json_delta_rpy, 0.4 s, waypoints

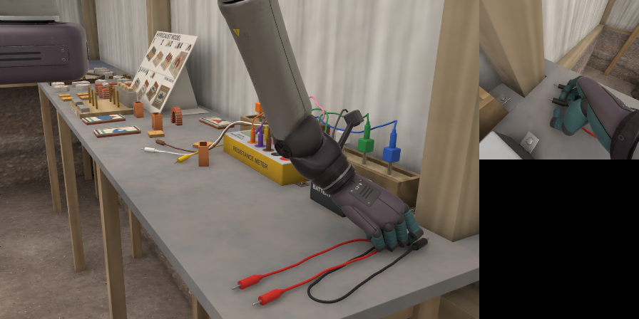R 562 -329 -4, 48 12 -87, 25 -97 1, 10, tips 18 29 106, 18 64 108, 7 44 74, -10 40 66, -22 39 60. Base. Camera 28 -824 352, 43 85 -31, 89 -45 1

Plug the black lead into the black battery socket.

{"arm": {"position": {"x": -0.5, "y": 0.9, "z": -2.4}, "rotation": {"roll": 0.2, "pitch": 0.1, "yaw": 0.0}, "grip": 0.03, "thumb": {"thumb_x": -1.0, "thumb_y": 5.0, "thumb_z": 0.0}, "index": {"index_x": 0.0, "index_y": -5.0, "index_z": 0.0}, "middle": {"middle_x": 0.1, "middle_y": -0.1, "middle_z": -0.4}, "ring": {"ring_x": -0.1, "ring_y": 0.0, "ring_z": -0.1}, "little": {"little_x": 0.4, "little_y": 0.5, "little_z": -0.4}}, "base": {"forward": -0.1, "left": 0.1, "turn_left": 0.0}}
